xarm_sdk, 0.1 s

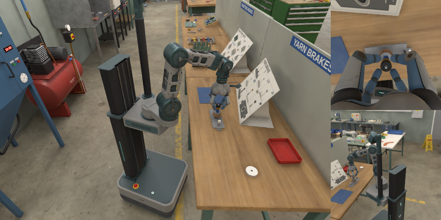R 440 136 112, 0 0 -100, -51 -86 0, 42, tips 0 -30 157, 30 0 157, 0 30 157, -30 0 157. Base. Camera 561 -870 827, -34 72 -61, 92 40 -4
arm.set_servo_cartesian([439.8, 136.0, 111.8, -180.0, -0.1, -30.5])
arm.set_gripper_position(220)
arm.move_thumb(0.0, -30.4, 156.8)
arm.move_index(30.2, 0.0, 157.2)
arm.move_middle(0.0, 30.1, 157.3)
arm.move_ring(-29.6, 0.0, 157.0)
base.move(0.0, 0.0, 0.0)

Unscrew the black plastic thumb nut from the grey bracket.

arm.set_servo_cartesian([439.8, 136.0, 111.8, -180.0, -0.1, -29.7])
arm.set_gripper_position(182)
arm.move_thumb(0.0, -27.5, 156.8)
arm.move_index(26.2, 0.0, 157.2)
arm.move_middle(0.0, 26.2, 157.3)
arm.move_ring(-25.6, 0.0, 156.9)
